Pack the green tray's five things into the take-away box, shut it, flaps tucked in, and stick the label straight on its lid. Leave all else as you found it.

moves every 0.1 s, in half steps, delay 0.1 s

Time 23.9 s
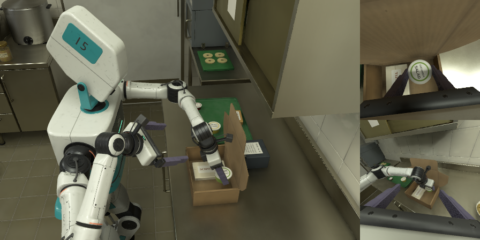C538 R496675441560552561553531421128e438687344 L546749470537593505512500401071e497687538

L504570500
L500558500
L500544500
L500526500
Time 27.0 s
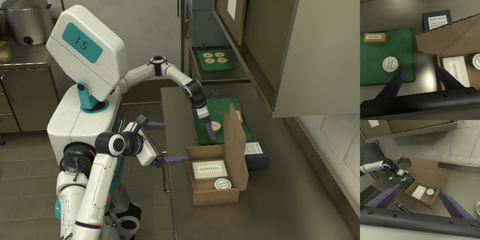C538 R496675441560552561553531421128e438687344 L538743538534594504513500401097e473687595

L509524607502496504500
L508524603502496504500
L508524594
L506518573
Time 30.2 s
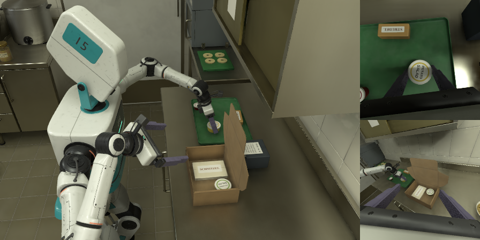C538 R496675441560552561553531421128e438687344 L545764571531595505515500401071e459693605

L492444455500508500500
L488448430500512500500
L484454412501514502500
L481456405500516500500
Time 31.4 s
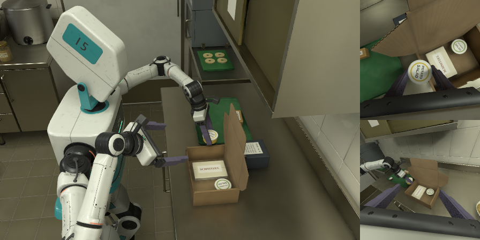C538 R496675441560552561553531421128e439687344 L535740518531595494480500402071e479684588

L483504397
L485506396
L485506396
L485506396
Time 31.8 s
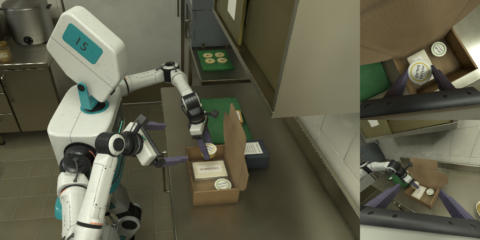C538 R496675441560552561553531421128e439687344 L532740495531595493477501403071e490683571

L485504401
L486504407
L488502430
L493502454
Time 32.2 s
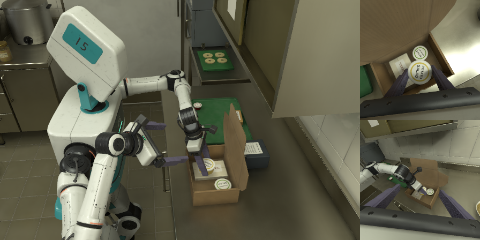C538 R496675441560552560553531421128e439687344 L528742473531595494477501403071e496683552

L497500479
hold
hold
hold
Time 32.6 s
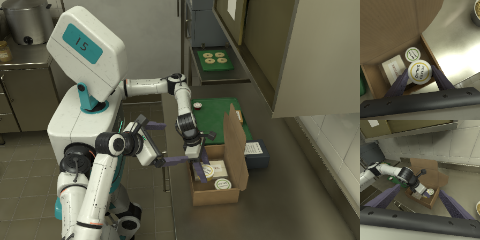C538 R496675441560552561553531421128e439687344 L527742467531595493477500403071e497683546

L500510500
L500526500
L501548502
L501564502
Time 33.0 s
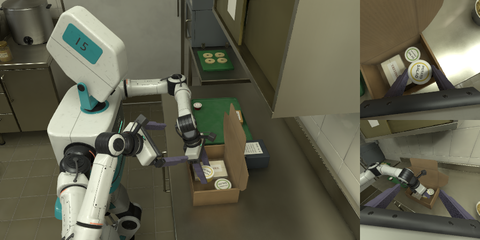C538 R496675441560552561553531421128e439687344 L527745467531595493477500403071e497685546

L500572500
L500570500
L500558500
L500542500
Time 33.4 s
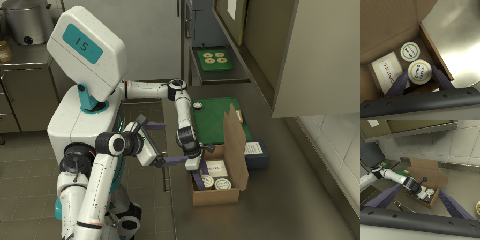C538 R496675441560552561553531421128e439687344 L527760467531595493477500403071e496693546

L500526500
L500514500500500500510
hold
hold
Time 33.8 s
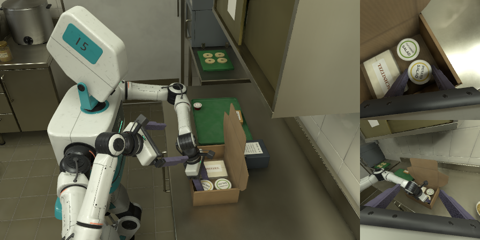C538 R496675441560552561553531421128e439687344 L528766467531595493477500403071e496696546

hold
hold
hold
L497490499
L496476500
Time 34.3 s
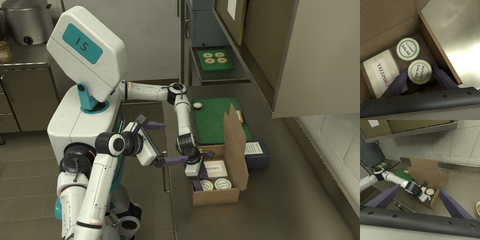C538 R496675441560552561553531421128e439687344 L527766467531595493477500403081e496696546

L492452502
L487430506e502458513
L485422519500498500500e501450520
L486426536500494500500e496460533
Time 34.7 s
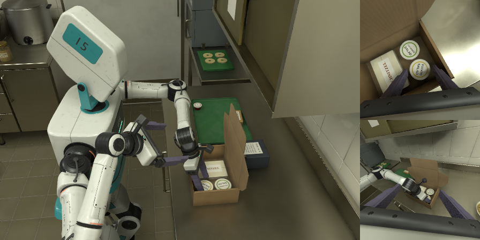C538 R496675441560552561553531421128e438687344 L526757468531595493477500403081e497691547

L490448562500490500500e491476551
L496468589500484500500e484486572
L497484604501482502500e477494585
L498488610501480502500e468494591
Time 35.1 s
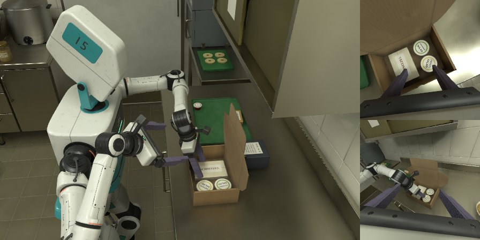C538 R496675441560552561553531421128e438687344 L523745481532595495484500401081e494685559

L499490612500480500500e460494593
L499490612502480499500
L499492612503484501500
L499496612501488502491
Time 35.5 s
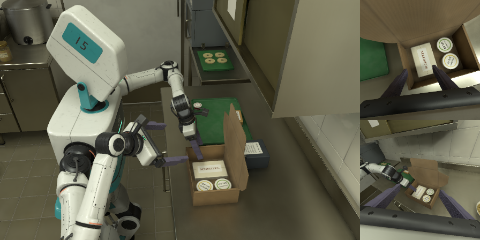C538 R496675441560552561553531421128e438687344 L523742505533594499499499400081e486684579

L498502610
L496506611
L496510611
L497510608502502499500
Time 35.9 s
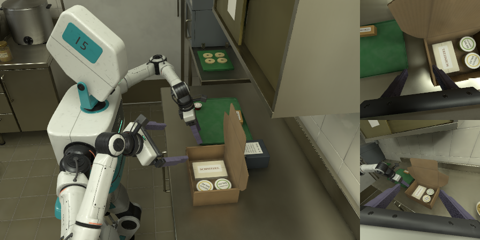C538 R496675441560552561553531421128e438687344 L522742529532595501504499400073e471685597

L497510608502504499500
L498510610501504502500
L498510610501504502500
L498510610
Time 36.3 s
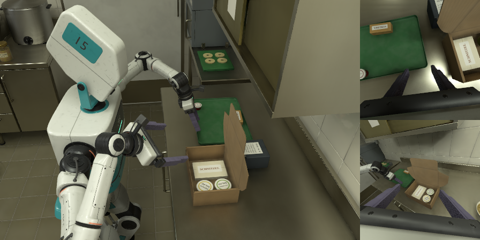C538 R496675441560552561553531421128e438687344 L522744553532595500502500400072e451687610

L498510610500502500500
L498510610
L498510610502496499500
L498512610502490499500
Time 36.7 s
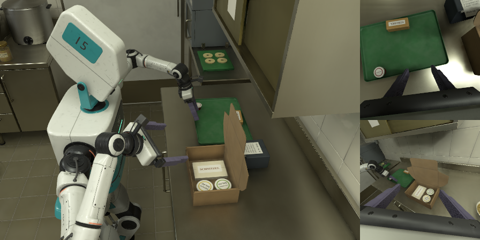C538 R496675441560552561553531421128e438687344 L521747577532595499500499400072e435687615

L498512610500484500500
L499514612500480500500
L499512607502480499500
L497512599502482499500
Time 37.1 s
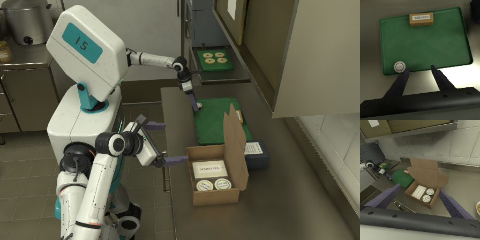C538 R496675441560552561553531421128e438687344 L521749601532595502510499401072e426686617

L498508574502486499500
L499504549502490499500
L501502524502494499500
hold
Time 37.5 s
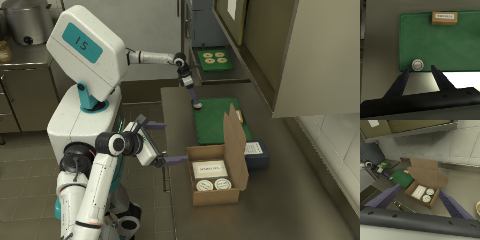C538 R496675441560552561553531421128e438687344 L520751618532595506521500402072e424686617

hold
hold
L503510501
L505524502
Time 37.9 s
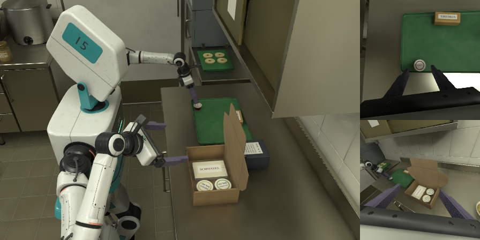C538 R496675441560552561553531421128e438687344 L521751619532595507522500402072e424686617

L511542504
L516552506
L518552505
L515542504
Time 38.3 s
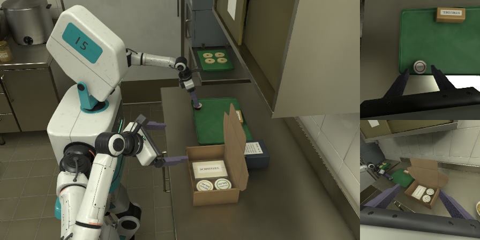C538 R496675441560552561553531421128e438687344 L523759620532595507522500402072e427687617

L510530502
L505518502
hold
L500502500
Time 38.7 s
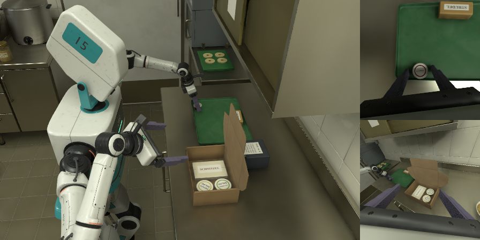C538 R496675441560552561553531421128e438687344 L525766620532595507522500402072e430688616

L500500500500500500461
hold
hold
hold
hold
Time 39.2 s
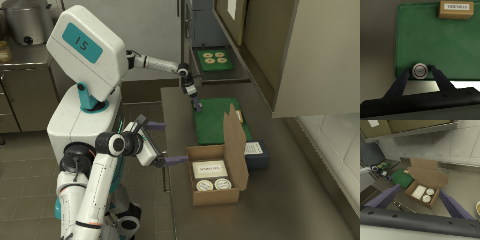C538 R496675441560552561553531421128e438687344 L525767620532595507522500402062e430689616

hold
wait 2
L500490500
L499480498
L499464489
